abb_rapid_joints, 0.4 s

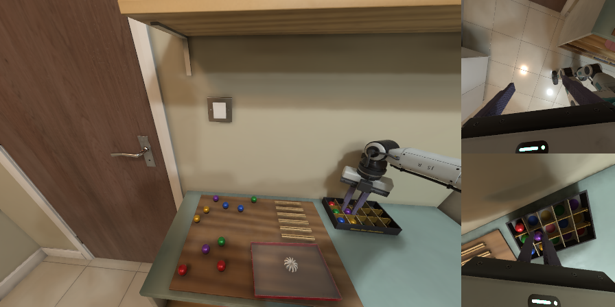R joints 68 87 -77 80 -89 81 -130, 373 -609 45, 0 0 -100, -85 -53 0, 21. L joints 123 97 -99 131 -77 110 -143, 271 400 196, 0 0 -100, 0 -100 0, 128. Torso joints 335. Base. Head -21 30. Camera 154 -32 530, 81 -31 -50, -36 -93 0
T_ROB_R: MoveAbsJ [67.8,87.5,-76.9,80.0,-89.4,80.9,-129.6], vmax, fine, tool0;
T_ROB_R: g_MoveTo 21.4;
T_ROB_L: MoveAbsJ [122.8,97.4,-98.8,131.4,-76.9,110.3,-143.3], vmax, fine, tool0;
T_ROB_L: g_MoveTo 128.0;
Set_torso [335.3];
Set_base [0.0,0.0,0.0];
Set_head [-21.0,29.9];

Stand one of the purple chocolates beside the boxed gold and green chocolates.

T_ROB_R: g_MoveTo 30.4;
Set_head [-20.9,30.0];
